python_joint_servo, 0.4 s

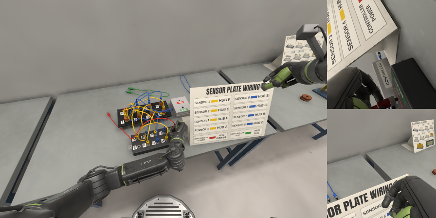R joints 39 61 -2 122 56 -101 75, 467 -357 342, 30 36 -88, 77 -64 0, 11, tips 18 29 107, 17 66 108, 7 44 74, -10 40 66, -21 39 59. L joints 27 6 -72 96 -39 -69 -2, 478 -53 60, 80 45 -40, -49 87 0, 1, tips 17 -36 106, 18 -58 108, 7 -45 63, -10 -43 56, -22 -42 51. Torso joints 452. Base. Head 0 48. Camera 100 -3 619, 67 0 -74, 0 -100 0
right.servo_j([0.677, 1.056, -0.041, 2.131, 0.969, -1.757, 1.311])
right.gripper.move(0.011)
right.move_thumb(0.018, 0.029, 0.107)
right.move_index(0.017, 0.066, 0.108)
right.move_middle(0.007, 0.044, 0.074)
right.move_ring(-0.010, 0.040, 0.066)
right.move_little(-0.021, 0.039, 0.059)
left.servo_j([0.464, 0.105, -1.261, 1.679, -0.682, -1.203, -0.031])
left.gripper.move(0.001)
left.move_thumb(0.017, -0.036, 0.106)
left.move_index(0.018, -0.058, 0.108)
left.move_middle(0.007, -0.045, 0.063)
left.move_ring(-0.010, -0.043, 0.056)
left.move_little(-0.022, -0.042, 0.051)
torso.move(0.452)
base.move(0.000, 0.000, 0.000)
head.move(0.000, 0.839)

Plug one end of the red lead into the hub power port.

right.servo_j([0.680, 1.055, -0.045, 2.128, 0.967, -1.756, 1.310])
right.move_index(0.018, 0.066, 0.107)
right.move_ring(-0.010, 0.040, 0.065)
left.servo_j([0.452, 0.106, -1.268, 1.640, -0.698, -1.179, -0.002])
left.gripper.move(0.000)
left.move_thumb(0.021, -0.058, 0.092)
left.move_index(0.024, -0.035, 0.092)
left.move_middle(0.007, -0.045, 0.062)
left.move_little(-0.021, -0.041, 0.052)
head.move(-0.001, 0.837)
